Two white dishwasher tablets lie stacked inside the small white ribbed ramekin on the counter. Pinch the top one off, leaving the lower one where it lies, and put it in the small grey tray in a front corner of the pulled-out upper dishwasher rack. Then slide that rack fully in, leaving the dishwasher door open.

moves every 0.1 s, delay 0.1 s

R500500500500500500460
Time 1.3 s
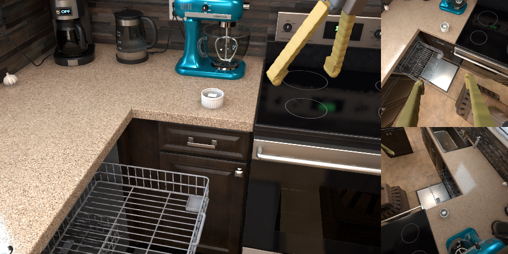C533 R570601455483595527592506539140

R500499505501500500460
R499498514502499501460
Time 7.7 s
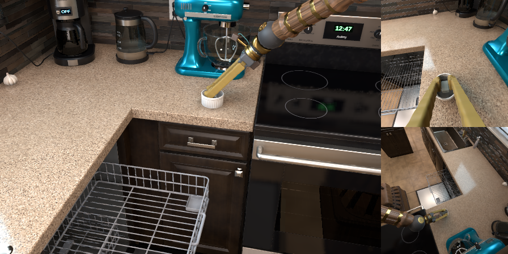C533 R522680588437576514522500598024

R497469490
R491478472499500498500
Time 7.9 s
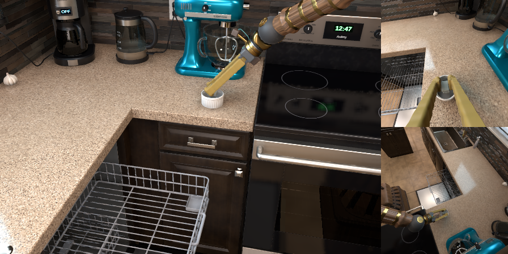C533 R522675587437577514522500598024

R485492457499500497500
R483500451499500496500
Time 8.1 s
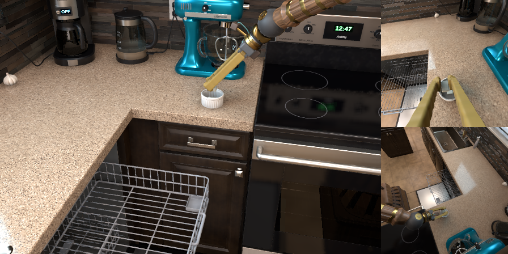C533 R522670584438577514522500598024

R483503450499499495500
R483506450498499496500
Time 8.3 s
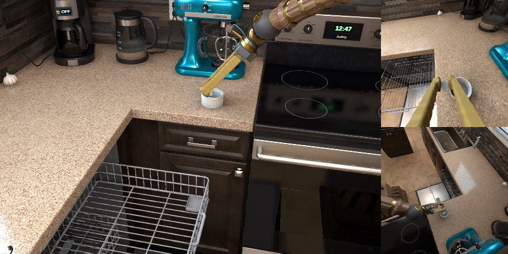C533 R517669571441579514522500597024

R484510452498500496500
R485518455498500495500
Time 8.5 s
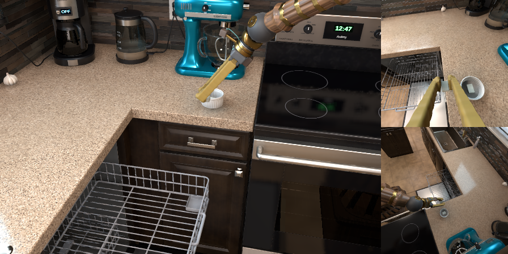C533 R513671560443581513522499598024

R487526458498499495500
R488534465498499495500
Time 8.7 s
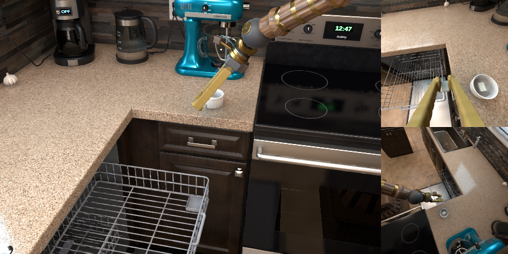C533 R510675550446583513522499597024

R491542472498500495500
R494547480498500495500
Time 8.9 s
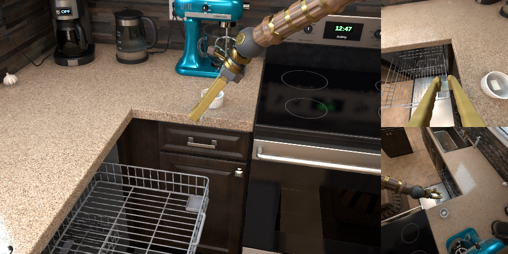C533 R507682542450586512522500598024

R496549486499500495500
R497551491499500496500
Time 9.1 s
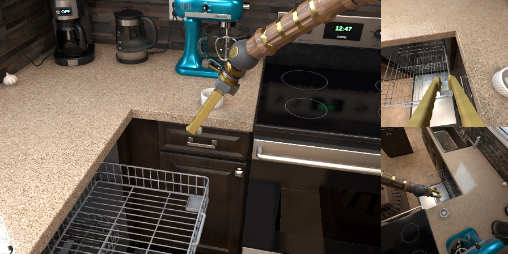C533 R506692537453588511522500598024

R498551494499500496500
R499552496499500496500
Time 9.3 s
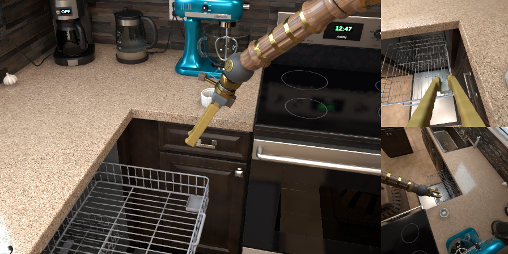C533 R505703535456589510522500598024

R500552496499500496500
R500552496499500496500
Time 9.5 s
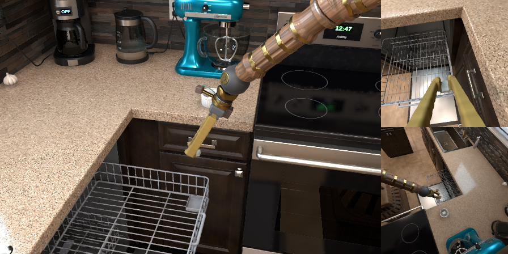C533 R505712535458590510522500598024

R499551496499500496500
R499548496499500496500
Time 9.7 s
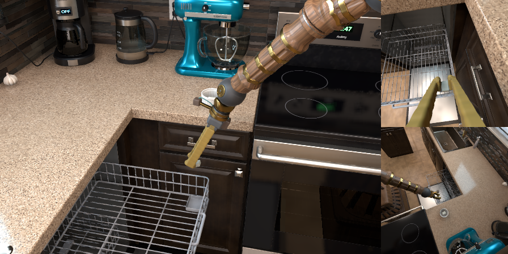C533 R505724534461592509522500598024

R499541496500500497500
R499530497500500498500
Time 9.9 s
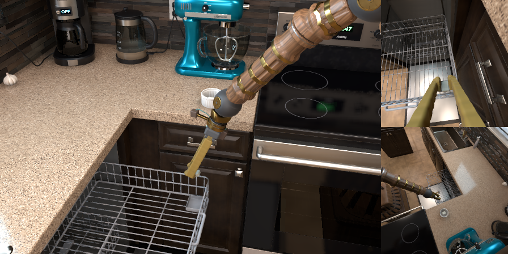C533 R504737533464593508522500598024

R500518498
R500508500500500499500
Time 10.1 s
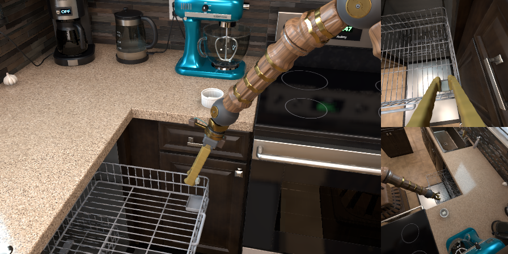C533 R504745532466594508522500598024

hold
hold
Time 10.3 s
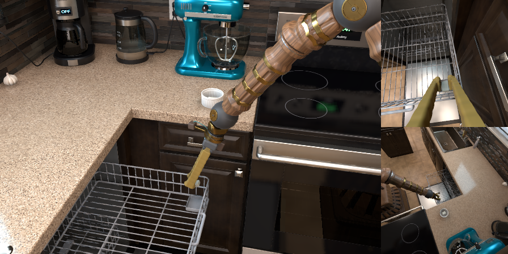C533 R504747532466594508522500598024

hold
hold
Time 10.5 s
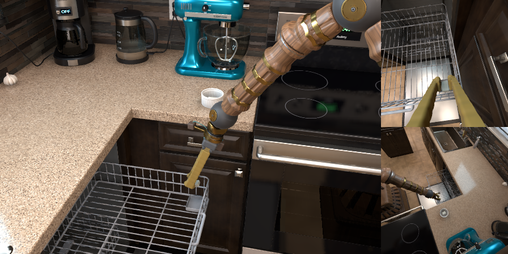C533 R504747532467594508522500598024

hold
R501498500
hold
R500499500
